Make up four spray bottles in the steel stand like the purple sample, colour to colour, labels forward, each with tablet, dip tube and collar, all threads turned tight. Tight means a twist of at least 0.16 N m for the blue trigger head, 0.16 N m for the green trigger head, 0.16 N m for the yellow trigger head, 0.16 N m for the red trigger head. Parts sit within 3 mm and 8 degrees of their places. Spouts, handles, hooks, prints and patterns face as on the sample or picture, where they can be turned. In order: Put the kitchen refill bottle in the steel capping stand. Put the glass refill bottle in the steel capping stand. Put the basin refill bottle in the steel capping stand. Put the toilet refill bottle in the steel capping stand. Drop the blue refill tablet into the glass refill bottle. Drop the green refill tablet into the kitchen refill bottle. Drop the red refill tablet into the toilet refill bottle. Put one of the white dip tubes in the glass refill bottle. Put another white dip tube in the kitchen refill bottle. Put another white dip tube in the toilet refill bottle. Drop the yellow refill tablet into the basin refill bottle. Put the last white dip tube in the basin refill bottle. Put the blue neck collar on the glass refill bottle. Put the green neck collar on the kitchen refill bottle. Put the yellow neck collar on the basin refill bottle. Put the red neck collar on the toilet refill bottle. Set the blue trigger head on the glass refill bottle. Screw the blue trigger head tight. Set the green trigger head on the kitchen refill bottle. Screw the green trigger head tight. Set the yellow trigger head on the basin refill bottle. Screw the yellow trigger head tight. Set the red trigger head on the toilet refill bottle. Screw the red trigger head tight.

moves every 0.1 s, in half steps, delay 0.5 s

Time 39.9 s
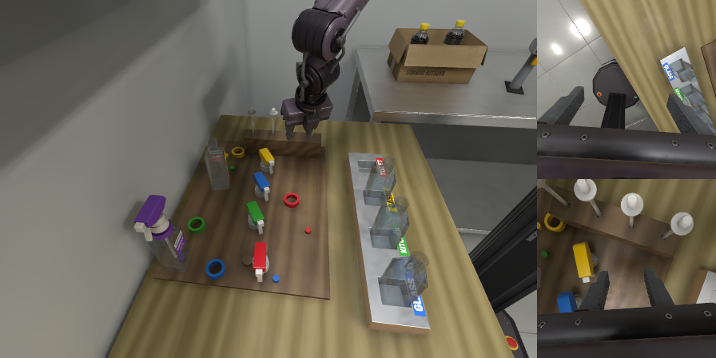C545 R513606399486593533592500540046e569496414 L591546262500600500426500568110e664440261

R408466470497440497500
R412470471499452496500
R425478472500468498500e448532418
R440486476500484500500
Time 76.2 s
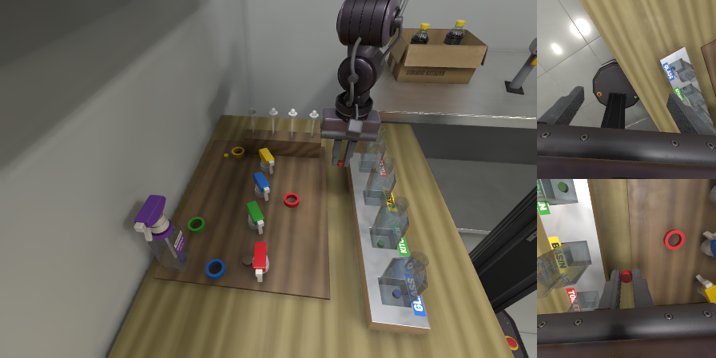C545 R544601370500600500401500513015e579490421 L591546262501600500426500568110e664440260

R563496544e564472507
R545512530e533486502
R522522515
R506524507
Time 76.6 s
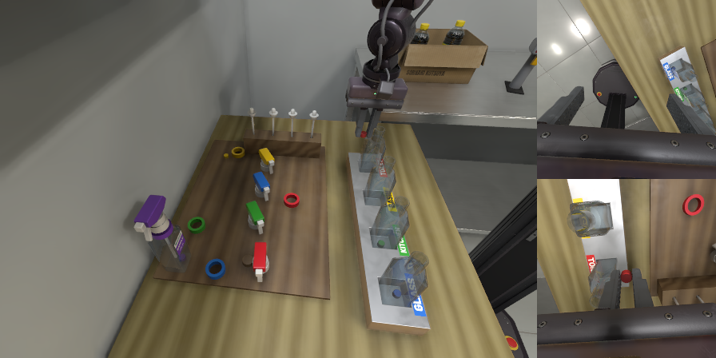C545 R559593384500600500401500513015e600480429 L591546262500600500426500568110e664440260

R500514502
hold
R506498500
R506498500
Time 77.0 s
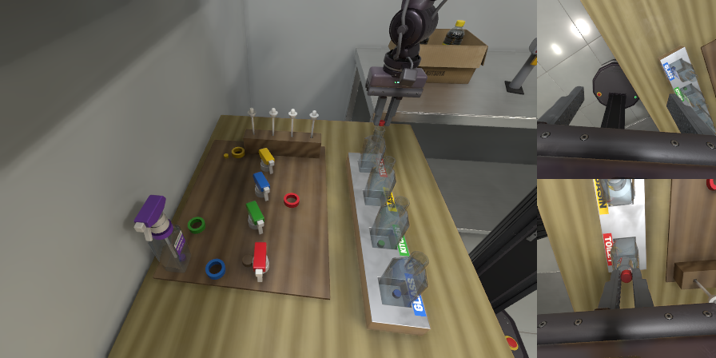C545 R569595391500600500401500513015e609476430 L591546262500600500426500568110e664440261

hold
hold
hold
R502500501
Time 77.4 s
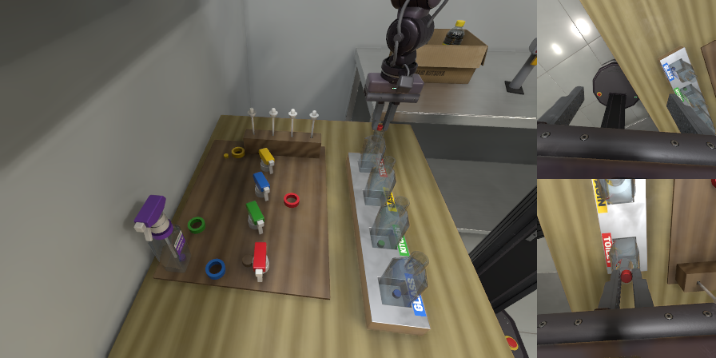C545 R569597391500600500401500513015e608476430 L590546262501600500426500568110e664440261

hold
hold
hold
hold
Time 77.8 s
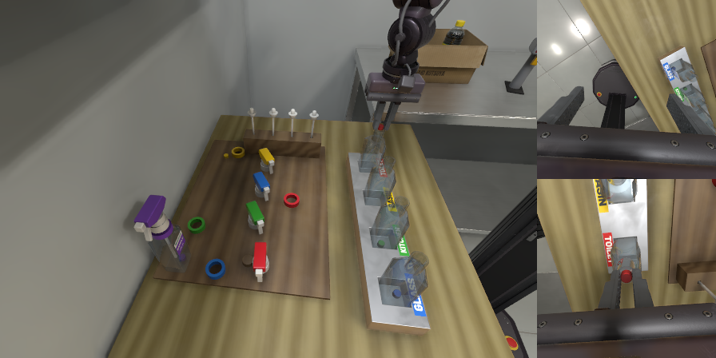C545 R569597391500600500401500513015e608476430 L591546262500600500426500568110e664440261

R504498499500500500510
hold
hold
hold
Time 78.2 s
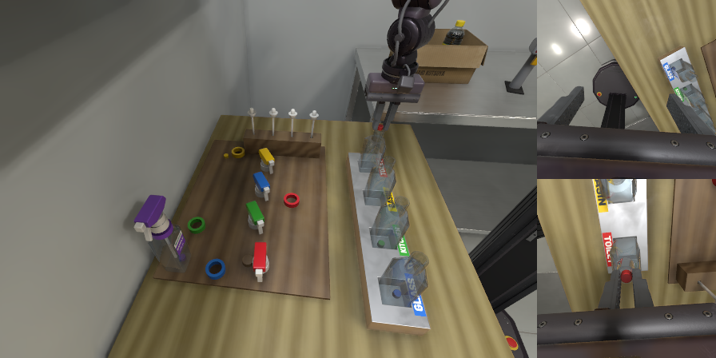C545 R569597392500600500401500513015e608476430 L591546262500600500426500568110e664440261

hold
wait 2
R502498501
hold
hold
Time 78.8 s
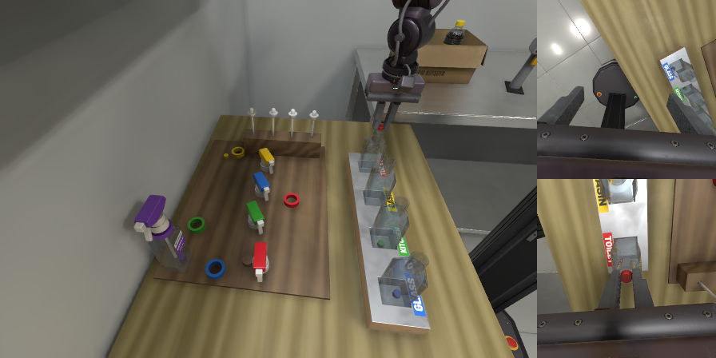C545 R569597391500600500401500513025e608476430 L591546262500600500426500568110e664440261

hold
R497484505498500500503
R486472512496502501500
R460470529488508503500e528496503
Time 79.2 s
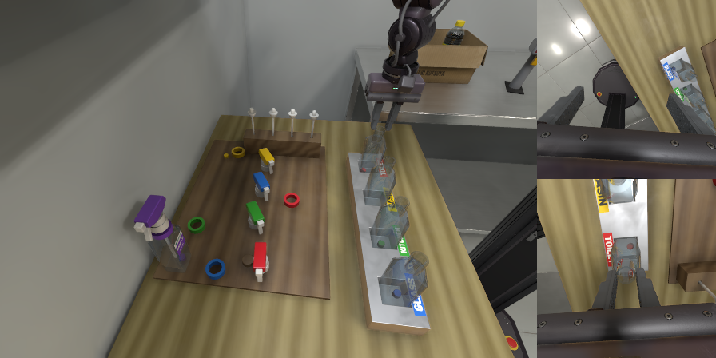C545 R569597392500600500401500513025e608476430 L591546262500600500426500568110e664440261

R433472546478514503500e529506507
R419478555470518505500e516514506
R415488556469518508500e498524507
R413494557469518510500e485532508
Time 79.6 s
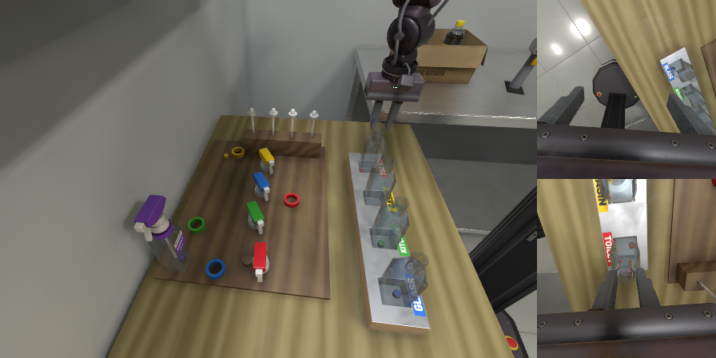C545 R568595392500600499401500513025e610475430 L591546262500600500426500568110e664440261

R415498556471520509500e477536508
R426506552475516508500e466538504
R440514540482512509500e466536502
R465520525e471530501
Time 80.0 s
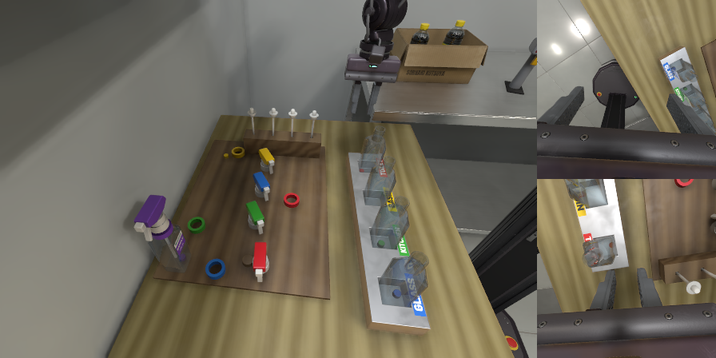C545 R553590403496598482403500524028e614478431 L591546262500600500426500568110e664440261

R488522511499502502500
R500514502
hold
R504498499
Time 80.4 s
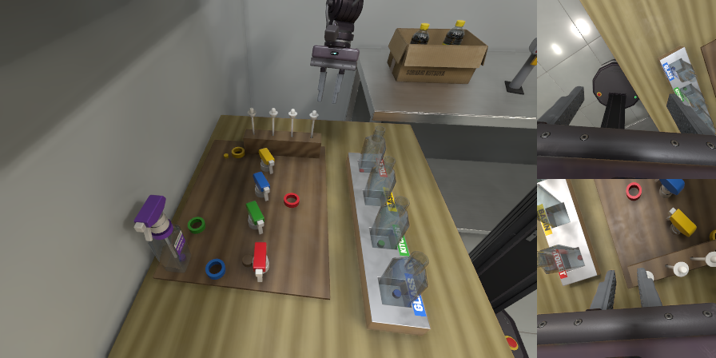C545 R534591415486592463407501536028e608485433 L591546262500600500426500568110e664440260

hold
R502500501
R502506501
R504512499
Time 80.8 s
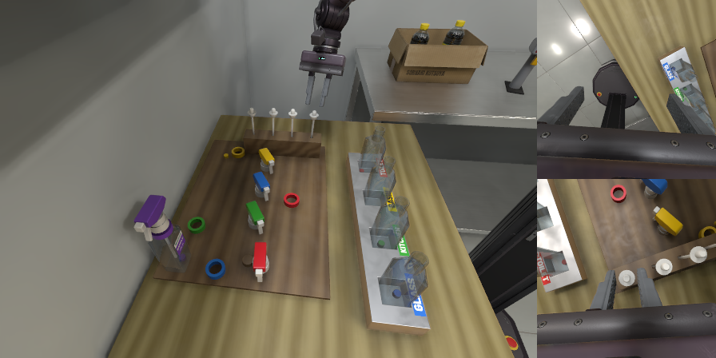C545 R531595417484591461407500538028e606488433 L591546262500600500426500568110e664440260

R504516499
R504518501
R504518501
R504518501
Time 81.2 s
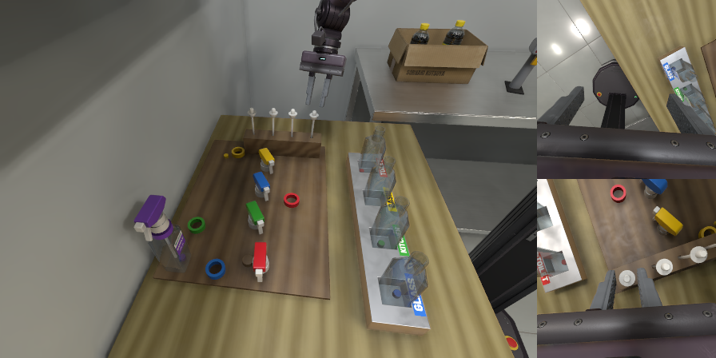C545 R531595417484591461408500538028e606488433 L591546262500600500426500568110e664440260

hold
hold
hold
R504498499
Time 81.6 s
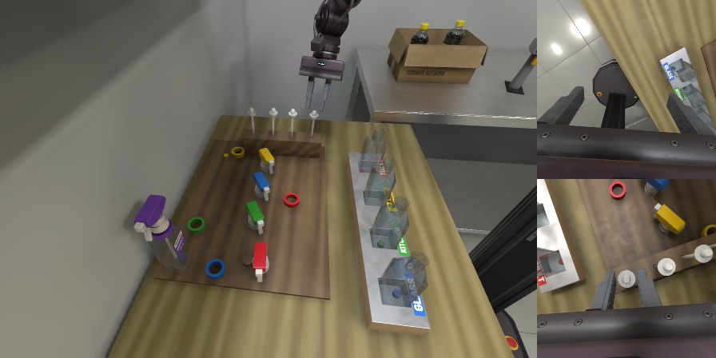C545 R531599417484591461408500538028e604490433 L591546262500600500426500568110e664440260

R504498499500500500481
hold
R502498500
hold
hold
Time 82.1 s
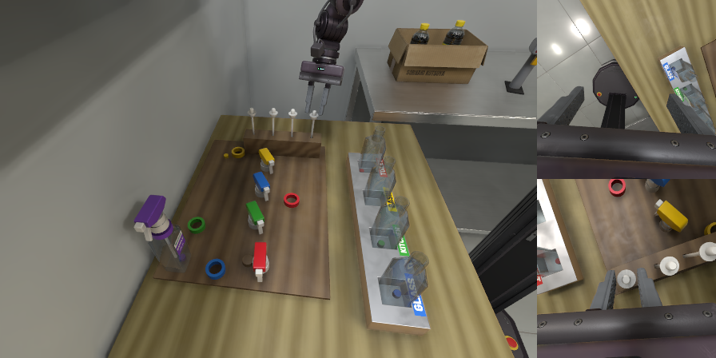C545 R531601417484591461408500538028e604491433 L591546262500600500426500568110e664440260

hold
hold
hold
R504482499500500500496
R504466499
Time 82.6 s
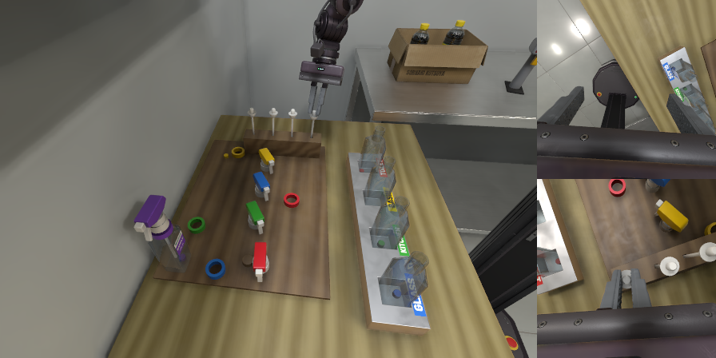C545 R531601417484591461408500538011e604491433 L591546262500600500426500568110e664440260

R504454501
R504446501e519482501
R504444499
R505446495
R509454469
R516464440
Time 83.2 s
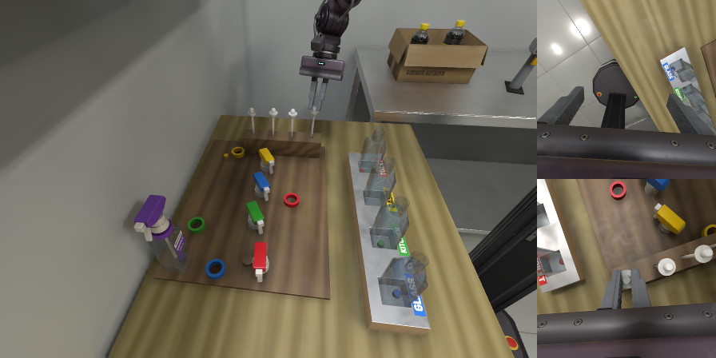C545 R531595417484591461408500538011e606487433 L591546262500600500426500568110e664440260

R516472418498496500500
R516478401498494500500e502508501
R512484394500494500500e492512502
R509484395500492500500e480514501
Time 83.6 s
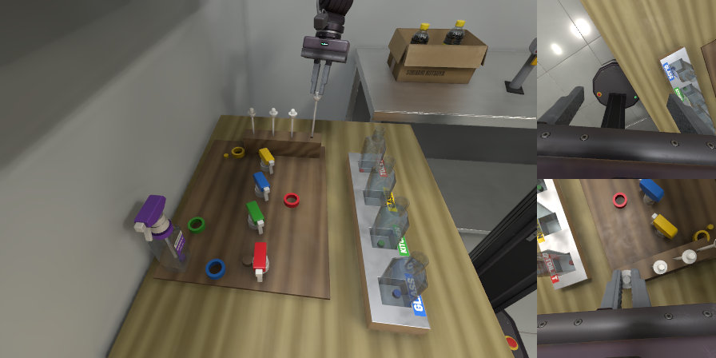C545 R532584414484591461408500538011e611483432 L591546262500600500426500568110e664440260

R507484397500492500500
R507482397498492500500
R511480396498492500500
R513478396500492500500
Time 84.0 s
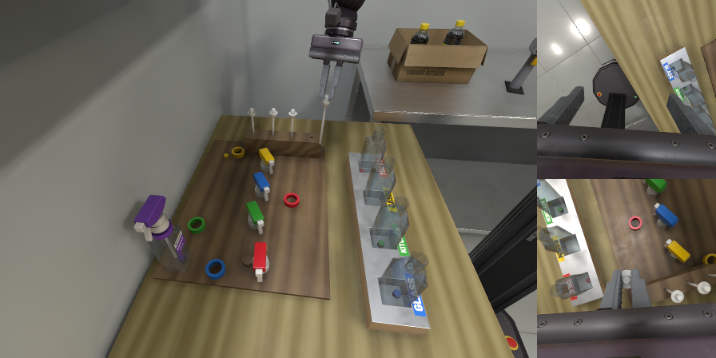C545 R534579393485591461406500535011e613483433 L591546262500600500426500568110e664440260

R515476397500492500500e448520490
R518474399498494500500e447522487
R520472400498494500500e442520482
R525472401500492500500e434518477
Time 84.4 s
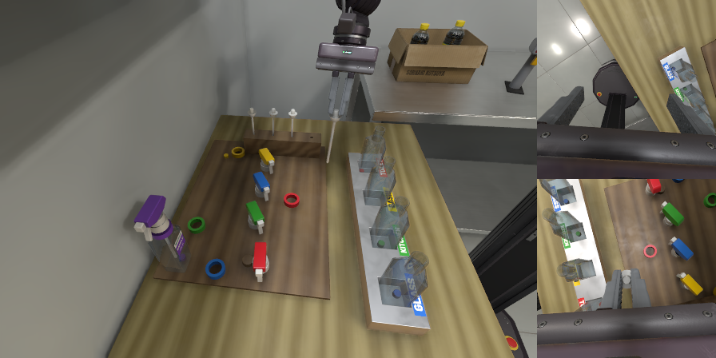C545 R535575370488591459404500529011e606485432 L591546262501600500426500568110e664440260

R529470402500492500500e431522472
R533468403500492500500
R538466404500492500500
R542468407500492500500
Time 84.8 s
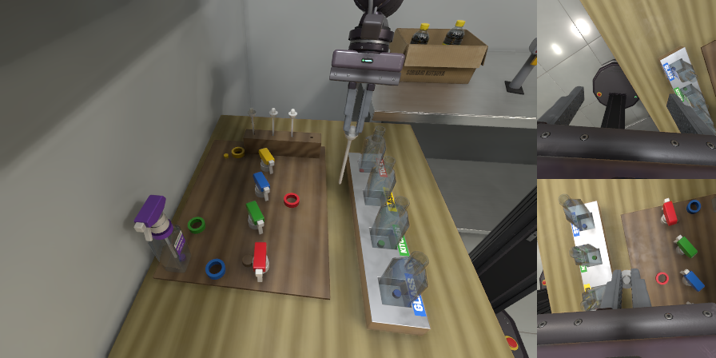C545 R539570347490591459403500524011e595489429 L591546262500600500426500568110e664440261

R545468408500494500500
R550470411498494500500
R547478424
R541488442500498500500
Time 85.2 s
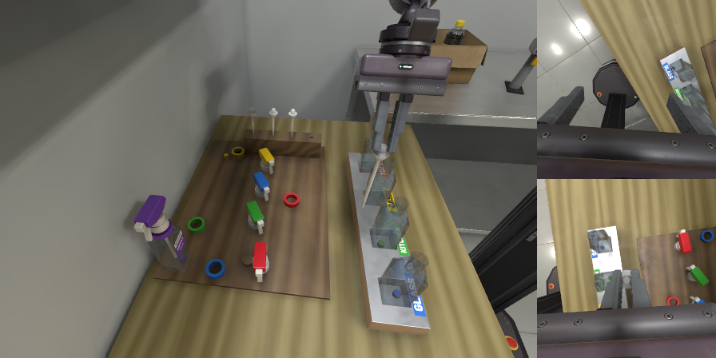C545 R545563325493591458402500518011e579494422 L591546262500600500426500568110e664440261

R527502466
R514514488
R506512500
hold
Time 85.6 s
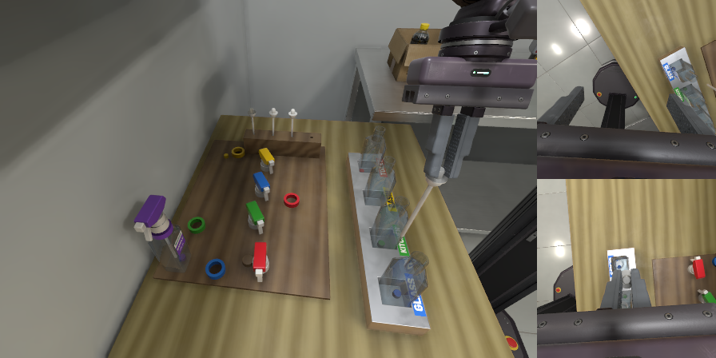C545 R555558305494590458401500514011e563499408 L591546262500600500426500568110e664440261

hold
R504498499
hold
hold
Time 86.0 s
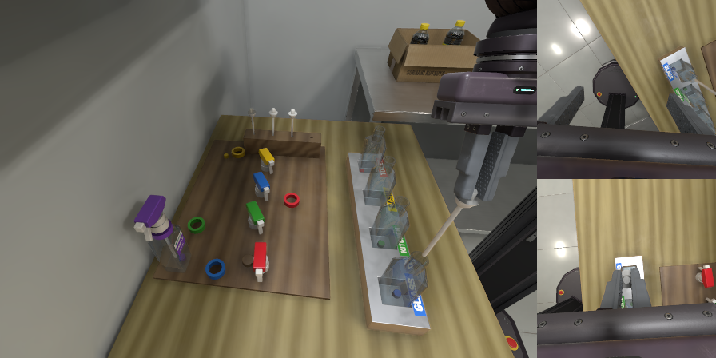C545 R558559301495591458401500513011e560500403 L591546262500600500426500568110e664440261

R502516500
R502536500
R504556501
R502574501
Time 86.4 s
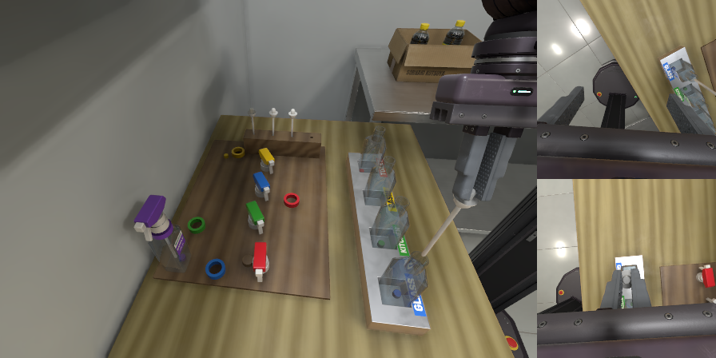C545 R558560301495590458401500513011e560500403 L591546262500600500426500568110e664440261

R502582500
R504580499
R504576501
R504570501
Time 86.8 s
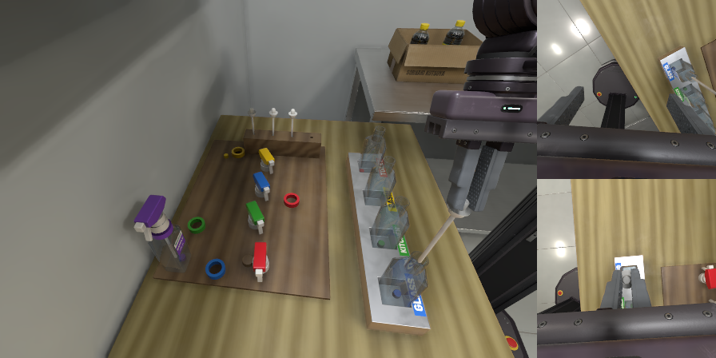C545 R558567301495591458401500513011e560501403 L591546262500600500426500568110e664440261

R504552501
R502534501e495506489
R502520501e495500489
R502508500
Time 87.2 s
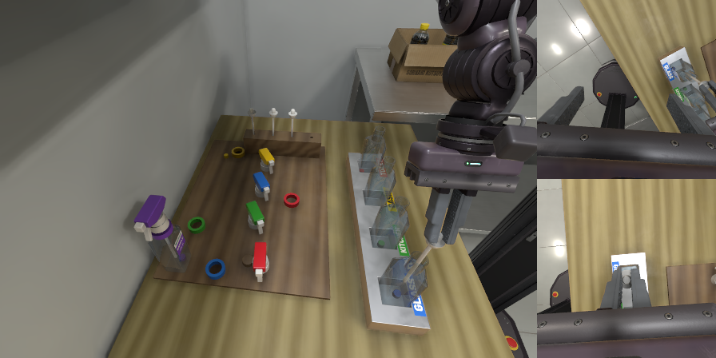C545 R558586300495591458401500513011e559505402 L591546262500600500426500568110e664440261

R504502501
R504500501
hold
hold
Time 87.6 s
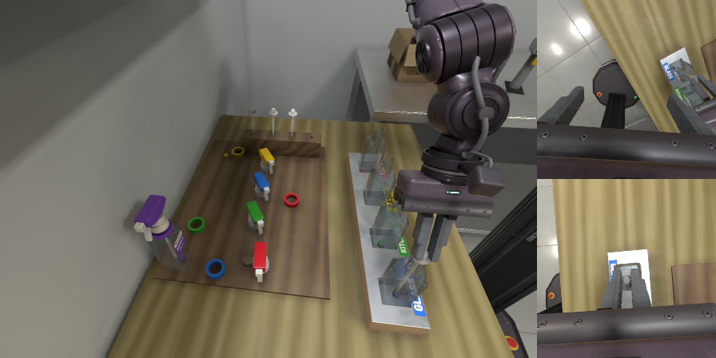C545 R558595301495591458401500513011e558506400 L591546262500600500426500568110e664440261

R504498499500500500515
hold
hold
hold
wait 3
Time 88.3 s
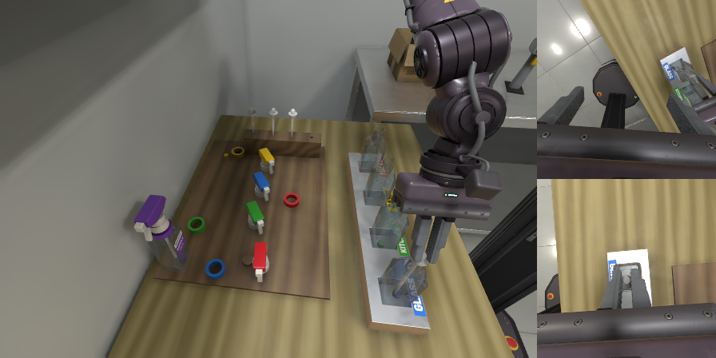C545 R558595301495590458401500513011e558506400 L591546262500600500426500568110e664440261

hold
hold
hold
R502486501
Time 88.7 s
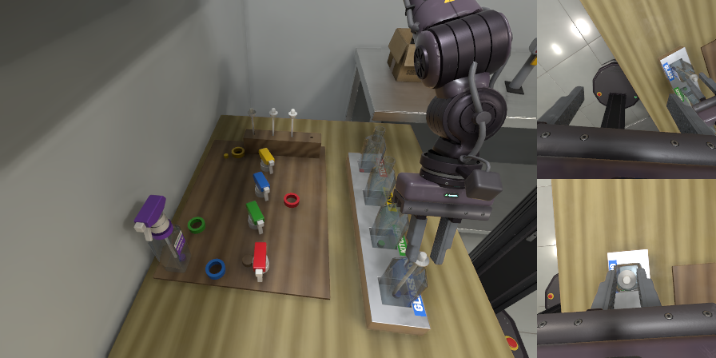C545 R558595301495590458401500513026e558506400 L591546262500600500426500568110e664440261

R500472506
R490466527
R478468551
R467472574498502500500
R460478588496504501500
R458484593496506501500
R458488593496508501500
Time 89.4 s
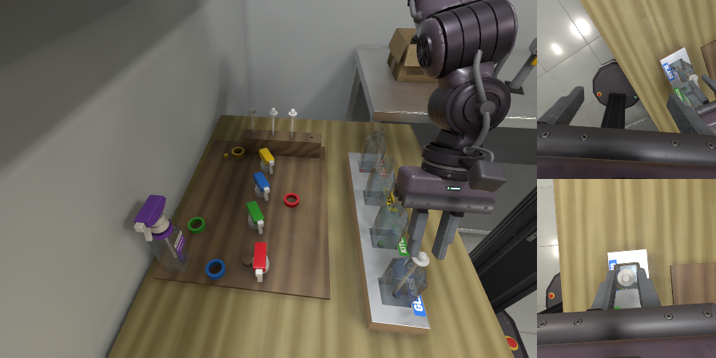C545 R556591303495590458401500513026e560503404 L591546262500600500426500568110e664440261

R458490593496508501500
R458492593496506501500e558470533
R458494593496506501500e550478525
R458494593496506501500e542478518
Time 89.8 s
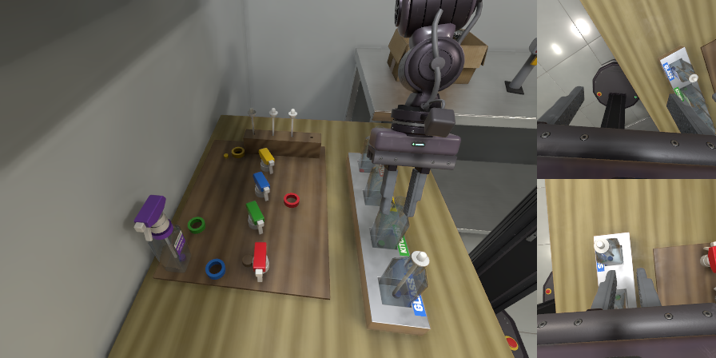C545 R548586322493589456401500516026e573493418 L591546262500600500426500568110e664440261

R458496595496506501500e532480511
R460498595496508501500e527486510
R460498595497508503500e520492505
R460498595497506503500e513494503
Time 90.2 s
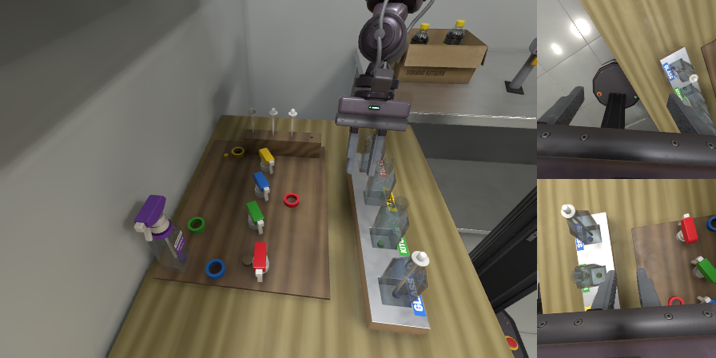C545 R537584343490588454402500522026e587486426 L591546262500600500426500568110e664440260

R460500595496506501500e504498501
R460502595496508501500e496504499
R458502595494508501500e489506499
R460504595496508501500e483510496
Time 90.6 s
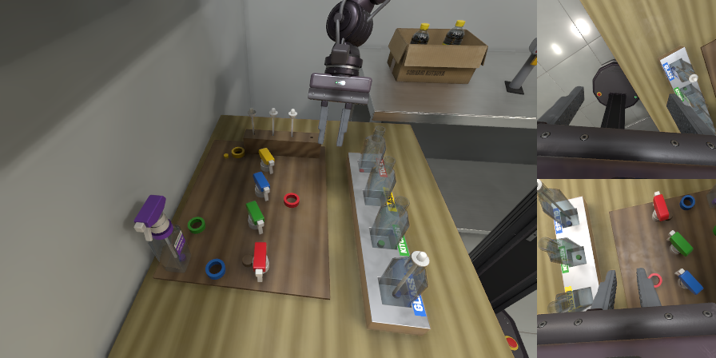C545 R528584364487586451404500527026e594482428 L591546262500600500426500568110e664440260

R460506595497506503500e478516495
R459510593497506503500
R459512593497506503500
R461514590499506502500
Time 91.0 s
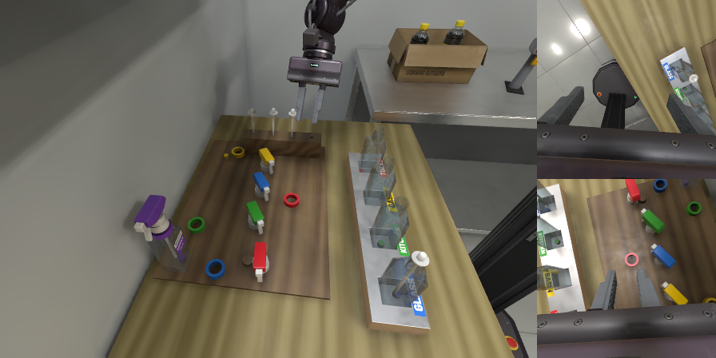C545 R518585386483584449405501532026e595482428 L591546262500600500426500568110e664440260

R466518579498504500500
R474524562
R486526536500502502500
R498522515
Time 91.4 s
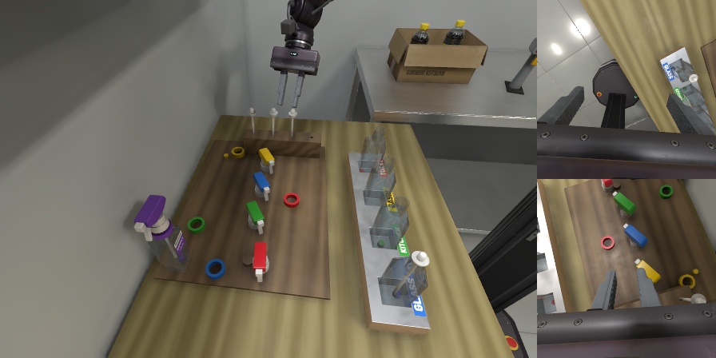C545 R508587407480582447407500536026e589486427 L591546262500600500426500568110e664440260

R503510503
hold
hold
hold
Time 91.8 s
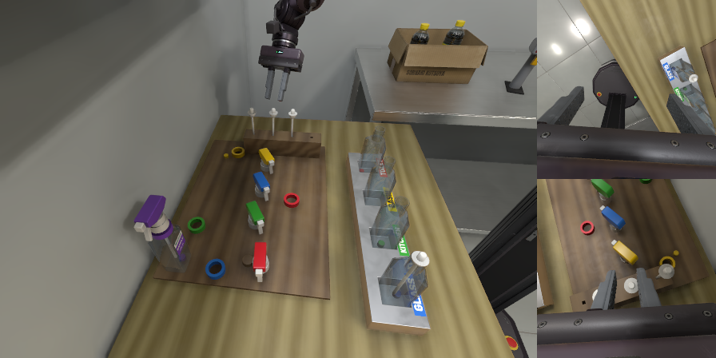C545 R502593421479582446407501538026e582493424 L590546262500600500426500568110e664440260

R504506501
R504514501
R504516501
R504518501
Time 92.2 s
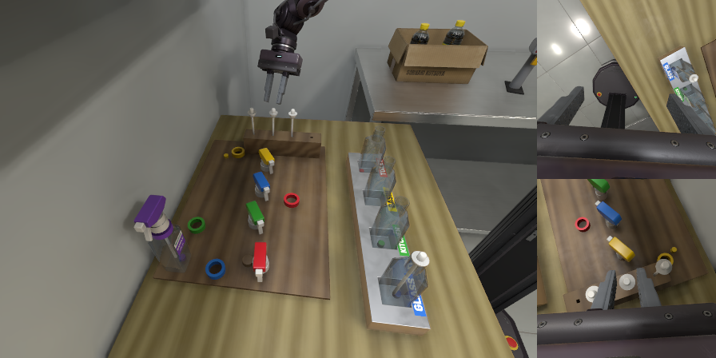C545 R502594421478582447408500538026e581494423 L591546262500600500426500568110e664440260

R506518499
R504514499
R504508499
R504500499
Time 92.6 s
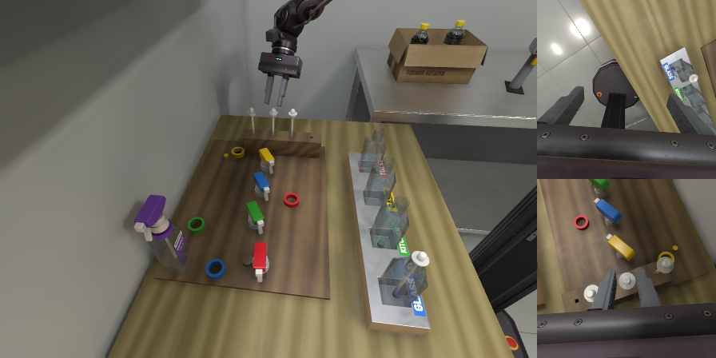C545 R502597422478582447408500538026e580496423 L591546262500600500426500568110e664440260

hold
hold
hold
hold
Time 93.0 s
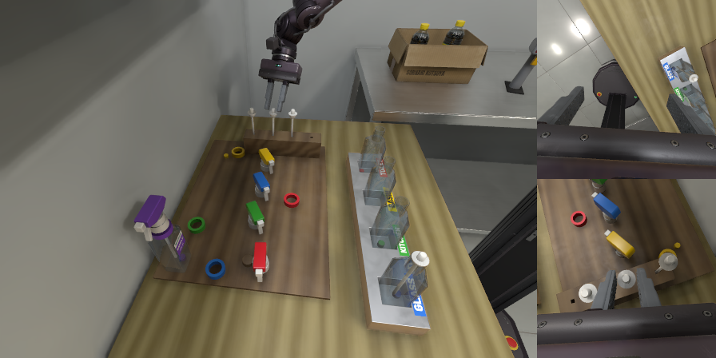C545 R502601422478582447408500538026e579499422 L591546262500600500426500568110e664440260

R506496499
R506494499
R506494499
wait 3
R504496499500500500483
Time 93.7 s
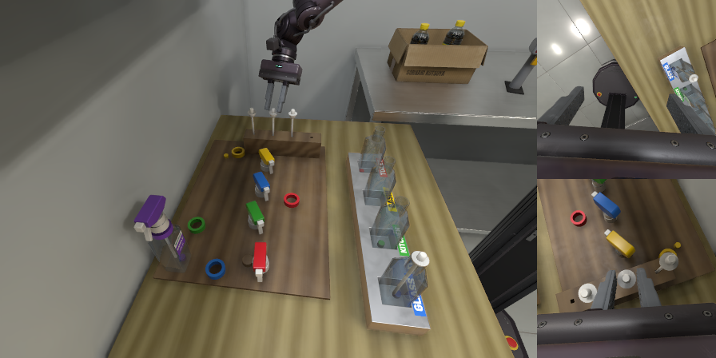C545 R502601422478582447408500538026e579499422 L591546262500600500426500568110e664440260

hold
hold
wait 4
R504498499500500500497
hold
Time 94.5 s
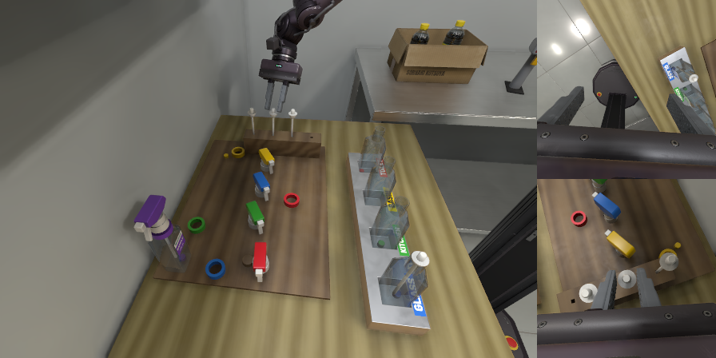C545 R502601422478582447408500538016e579499422 L591546262500600500426500568110e664440260

hold
R506482499500500500496
R504464499
R504450499
R506444499
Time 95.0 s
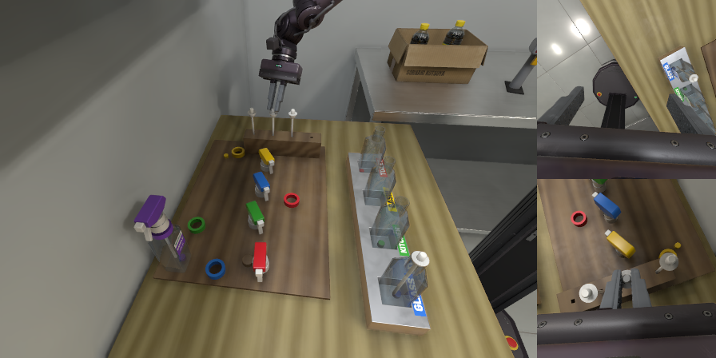C545 R502601422478582447408500538011e579499422 L591546262500600500426500568110e664440260

R506442499
R509444494e513480503
R520448474500498500500e525472508
R535452450500494500500
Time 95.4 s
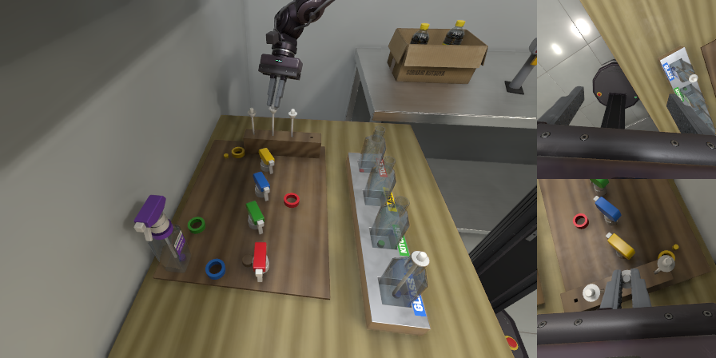C545 R502595422478582447408500538011e581494423 L590546262501600500426500568110e664440260

R549456432500486500500
R556460420498480500500
R559462415498478500500
R561466414500476500500
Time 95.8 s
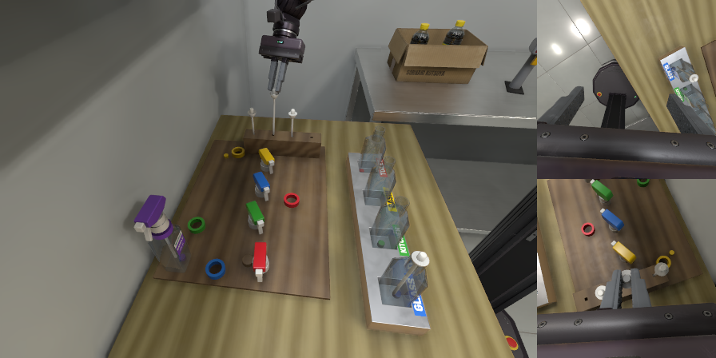C545 R504583419478582447407500538011e587486425 L591546262500600500426500568110e664440260

R559468415500474500500e518474498
R559470415498474499500
R559470417498476499500
R561470416500476500500
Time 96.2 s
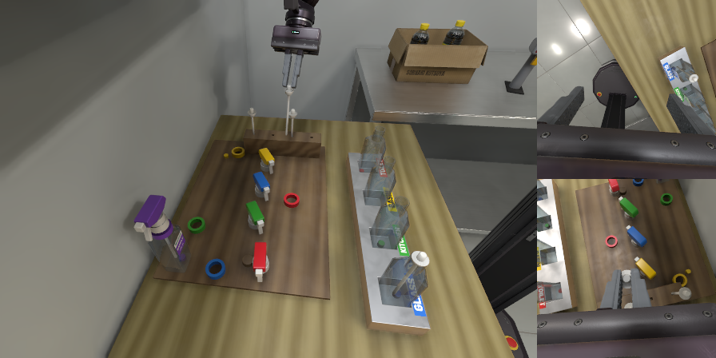C545 R515574402485582445403500525011e595476426 L591546262500600500426500568110e664440260

R561470414500474500500
R563472414500474498500e503492497
R560472413498476500500
R559474415498476500500
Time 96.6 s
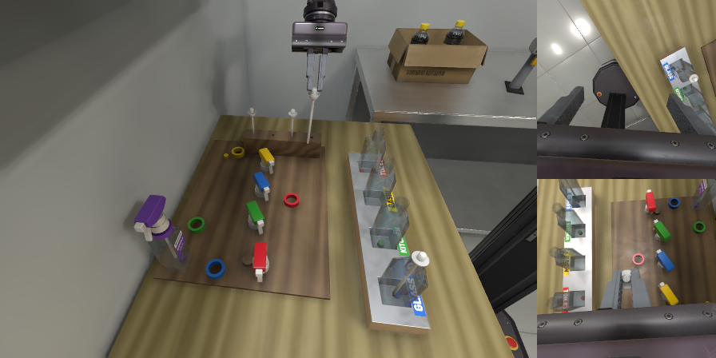C545 R528568383497582443400500506011e600469426 L591546262501600500426500568110e664440260

R561474414500476498500
R561476414500476500500
R560480413500476500500
R561482414500478500500e465520499
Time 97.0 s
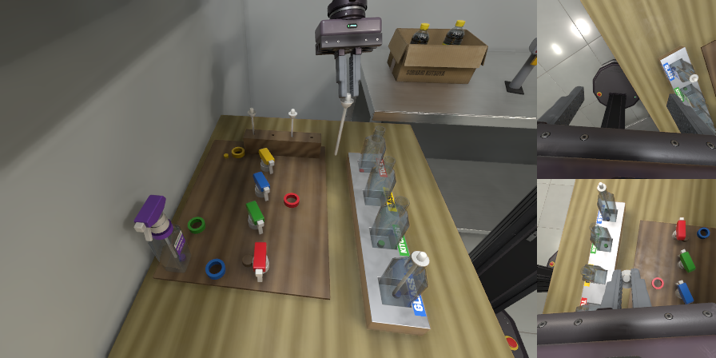C545 R541561363507582443401500487011e603466425 L591546262500600500426500568110e664440260

R552490427498486500500
R543500442498494500500
R527512466
R512518489
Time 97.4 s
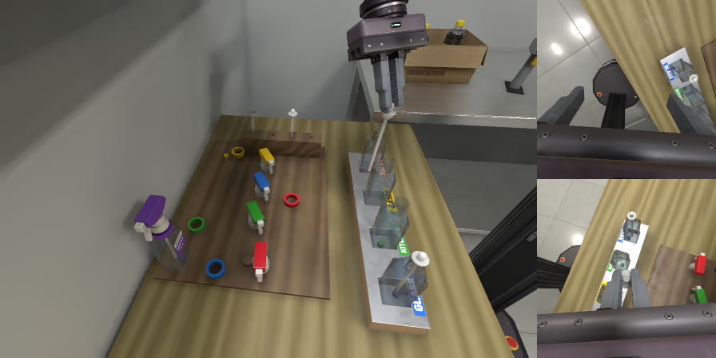C545 R554557344518582446405500468011e600466424 L591546262500600500426500568110e664440261

R506514499
R504504501500500500500
hold
hold
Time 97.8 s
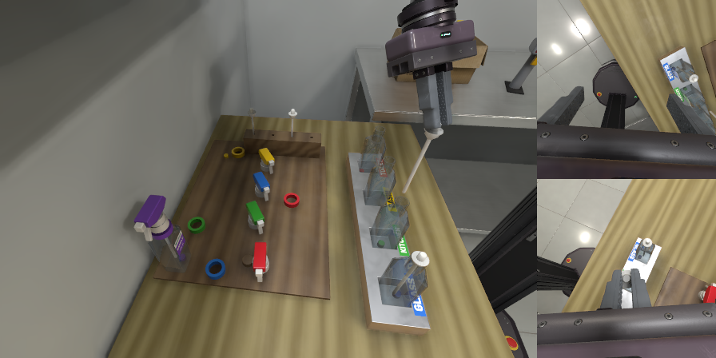C545 R562557331521582447407500462011e594470424 L591546262500600500426500568110e664440261

hold
hold
R500500502
hold
hold
